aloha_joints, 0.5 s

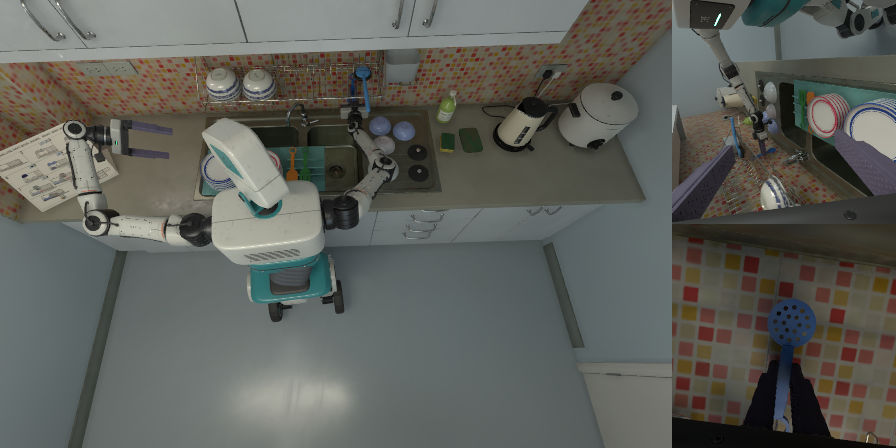R joints 59 39 -74 57 -46 -25 122, 805 -384 155, 99 -9 -7, 9 100 0, 15. L joints 91 82 -65 79 147 -102 23, 402 362 398, 8 -86 -50, -5 50 -86, 128. Torso joints 365. Base. Camera -392 -174 1350, 39 -3 -92, -12 -99 -2
[1.590, 1.424, -1.130, 1.375, 2.558, -1.777, 0.405, 1.00, 1.033, 0.687, -1.299, 0.988, -0.796, -0.436, 2.135, 0.12, 0.365, 0.000, 0.000, 0.000]

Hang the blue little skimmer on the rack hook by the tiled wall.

[1.590, 1.424, -1.130, 1.374, 2.558, -1.777, 0.405, 1.00, 0.994, 0.602, -1.248, 0.830, -1.114, -0.425, 2.400, 0.26, 0.365, 0.000, 0.000, 0.000]
